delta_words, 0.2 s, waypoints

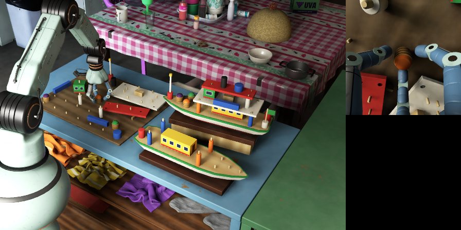R -303 1093 1689, 0 100 0, 55 0 84, 41, tips 0 -28 146, 25 14 147, -25 14 146. Base. Camera 1124, 1 57 82, 100 -3 0

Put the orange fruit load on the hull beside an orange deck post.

R right 0 close 8t500504500i496498500m504498500 B500500500
